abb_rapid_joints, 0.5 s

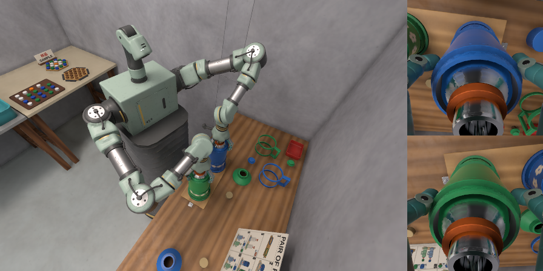R joints 76 13 -78 111 -147 129 159, 403 1 210, 0 0 -100, 35 94 0, 98, tips 0 -58 147, 50 28 146, -50 27 146. L joints -56 147 39 135 -104 58 -146, 351 193 211, -1 1 -100, -78 63 1, 98, tips 0 58 147, 48 -28 146, -51 -26 146. Torso joints 428. Base. Camera 683 -312 1025, -42 47 -78, 71 70 4
T_ROB_R: MoveAbsJ [75.9,13.4,-77.8,110.7,-146.6,129.3,158.7], vmax, fine, tool0;
T_ROB_R: g_MoveTo 98.0;
T_ROB_R: Set_thumb [0.0,-57.6,146.7];
T_ROB_R: Set_index [49.7,27.5,146.1];
T_ROB_R: Set_middle [-49.7,26.9,146.1];
T_ROB_L: MoveAbsJ [-56.2,146.7,38.8,134.9,-104.5,58.2,-146.2], vmax, fine, tool0;
T_ROB_L: g_MoveTo 98.2;
T_ROB_L: Set_thumb [0.0,58.1,146.5];
T_ROB_L: Set_index [48.0,-28.3,146.1];
T_ROB_L: Set_middle [-51.2,-25.8,146.1];
Set_torso [427.5];
Set_base [0.0,0.0,0.0];

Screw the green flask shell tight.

T_ROB_R: MoveAbsJ [75.7,13.5,-77.8,111.1,-146.9,129.5,159.4], vmax, fine, tool0;
T_ROB_R: g_MoveTo 103.8;
T_ROB_R: Set_thumb [0.0,-61.5,146.7];
T_ROB_R: Set_index [52.6,28.9,146.2];
T_ROB_R: Set_middle [-52.6,28.6,146.3];
T_ROB_L: MoveAbsJ [-56.5,146.3,39.3,135.2,-105.0,58.8,-146.6], vmax, fine, tool0;
T_ROB_L: g_MoveTo 103.9;
T_ROB_L: Set_thumb [0.0,62.2,146.5];
T_ROB_L: Set_index [50.9,-29.6,146.4];
T_ROB_L: Set_middle [-54.3,-27.2,146.3];
